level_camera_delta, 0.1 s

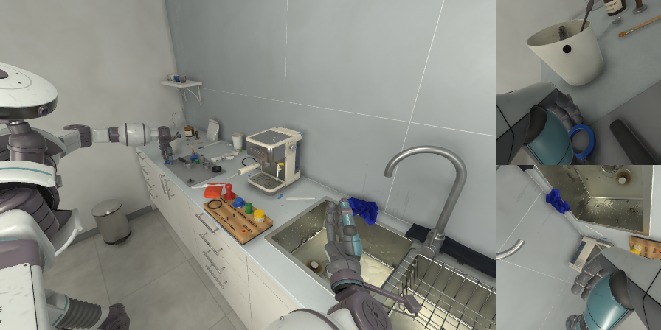R 219 371 465, 9 -70 70, 3 71 71, 36, tips 21 30 153, 34 86 155, 9 86 155. L -608 674 1467, 3 100 -4, 62 -5 -78, 66, tips 21 -14 153, 34 -99 154, 9 -100 155. Base. Camera 696, -2 45 89, 100 5 0

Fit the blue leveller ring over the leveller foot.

R500500501t500500500m500500500 L501502499500500500501t500501500i500500500m500499500 B500500500
